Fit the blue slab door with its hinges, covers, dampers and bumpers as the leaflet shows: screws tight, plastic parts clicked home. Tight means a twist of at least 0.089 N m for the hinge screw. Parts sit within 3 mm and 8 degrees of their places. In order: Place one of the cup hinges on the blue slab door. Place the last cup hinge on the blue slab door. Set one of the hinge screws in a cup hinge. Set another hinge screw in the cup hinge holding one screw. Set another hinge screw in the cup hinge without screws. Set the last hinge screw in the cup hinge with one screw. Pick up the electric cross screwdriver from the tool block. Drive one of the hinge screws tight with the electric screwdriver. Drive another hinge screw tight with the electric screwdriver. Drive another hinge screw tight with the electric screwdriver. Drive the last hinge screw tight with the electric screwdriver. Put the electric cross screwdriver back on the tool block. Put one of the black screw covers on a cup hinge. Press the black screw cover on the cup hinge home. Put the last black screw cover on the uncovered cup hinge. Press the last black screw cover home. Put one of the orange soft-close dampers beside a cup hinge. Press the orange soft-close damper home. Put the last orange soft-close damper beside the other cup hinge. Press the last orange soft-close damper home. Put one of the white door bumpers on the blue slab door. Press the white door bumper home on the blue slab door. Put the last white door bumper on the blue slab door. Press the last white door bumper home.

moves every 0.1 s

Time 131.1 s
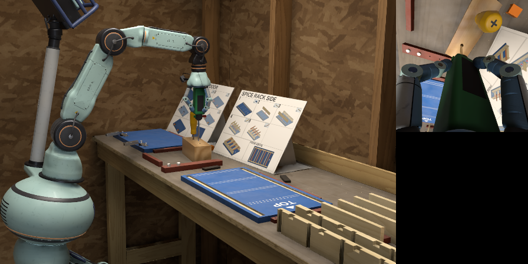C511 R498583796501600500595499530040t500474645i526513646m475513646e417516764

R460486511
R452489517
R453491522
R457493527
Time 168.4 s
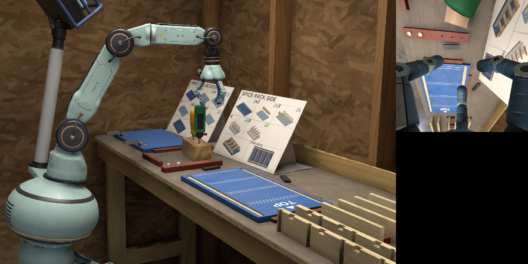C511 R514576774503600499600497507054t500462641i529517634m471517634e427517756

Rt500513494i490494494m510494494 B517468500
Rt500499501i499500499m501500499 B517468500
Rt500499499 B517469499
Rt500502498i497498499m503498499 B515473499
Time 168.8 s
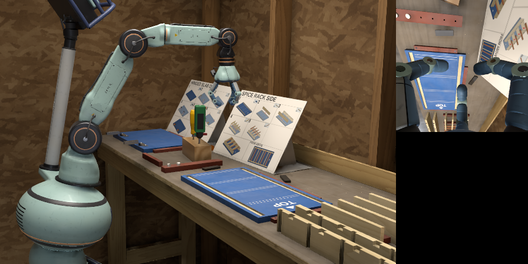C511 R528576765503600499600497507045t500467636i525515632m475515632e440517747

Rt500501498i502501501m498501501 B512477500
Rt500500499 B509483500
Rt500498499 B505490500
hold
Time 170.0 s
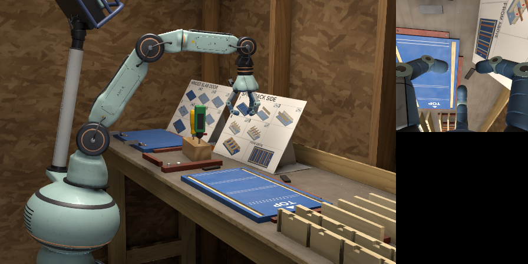C511 R545586752503600499600497506047t500468633i527516633m473516633e456522741

R528532473500503500500
R528533472500504500500
R528532472500504500500
R527532472500504500500
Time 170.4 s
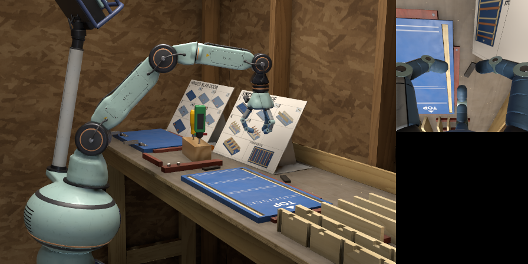C511 R557600740502600499600498501047t500468633i527516633m473516633e469531737

R527533471500505500500
R527533472500505500500
R527535476501505501500
R527538481501504500500
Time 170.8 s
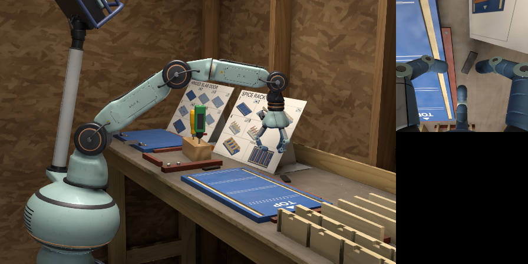C511 R569615728500600500600500493047t500468633i527516633m473516633e482546731

R527541488500503500500
R525540495
R515526499
R505508500
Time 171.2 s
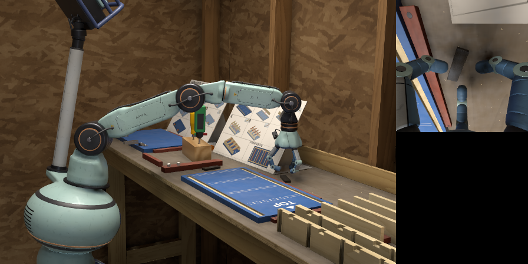C511 R579631725499600500600501490047t500468633i527516633m473516633e492564728

R500499500
hold
R500501500
R501509499
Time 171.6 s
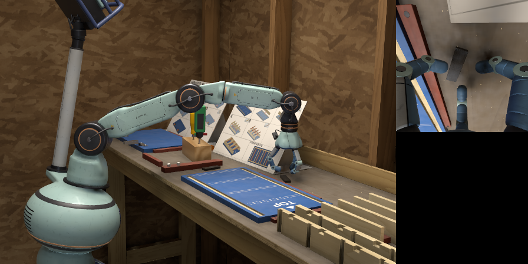C511 R578631725500600500600500491047t500468633i527516633m473516633e492564728

R501517499500501499500
R501519499
R500515500
R500509500
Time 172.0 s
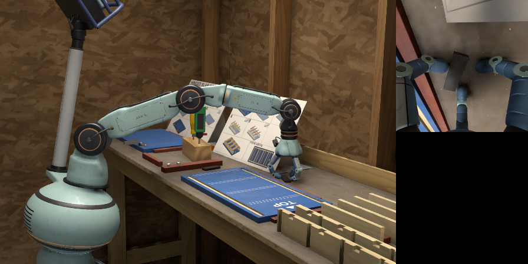C511 R579638724501600500599499490047t500468633i527516633m473516633e492565728

hold
hold
Rt500511500i490494500m510494500
hold
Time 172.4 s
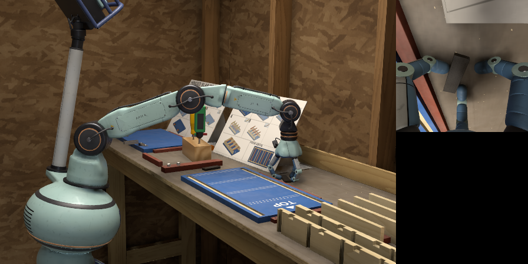C511 R579638724501600500599499490037t500474632i523513633m477513632e492565728

Rt500511500i490494500m510494500
Rt500500499i499500499m501500499
Rt500501498i498498497m502498497
Rt500502498
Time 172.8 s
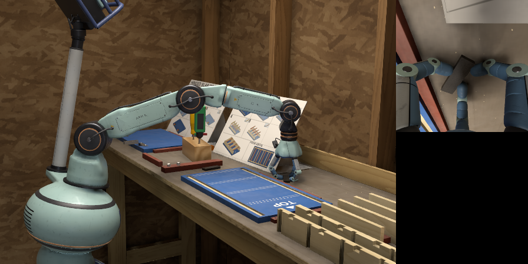C511 R579638724501600500599499490029t500476631i519512631m481512631e492565728

Rt500504499i497497498m503497498
hold
R501497500
R501492500
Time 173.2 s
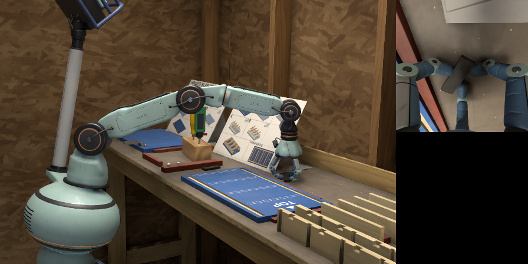C511 R579638724501600500599500490028t500477632i518511631m482511631e492565728

R500488500i498497499m502497499
R499486500
R500489500
R500495500
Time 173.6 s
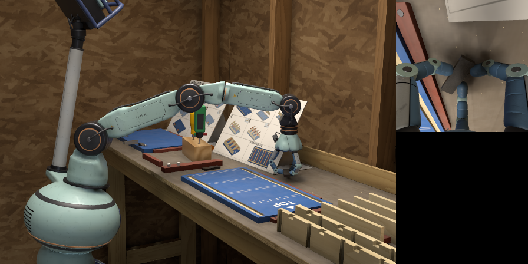C511 R579633724501600500599499490028t500477632i518511631m482511631e492564728

hold
R500500500
hold
R496493499500496500500
R488480498500488500500t500505498i499496499m501496499
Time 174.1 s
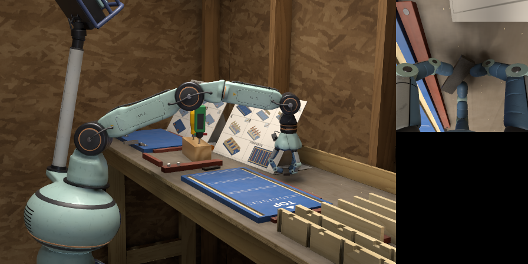C511 R578630724501600500600499495028t500477632i518511631m482511631e491562728

R481470497500482500500
R477468498500481501500
R475472499499481501500t500504498i497498498m503498498
R474476500499481500500
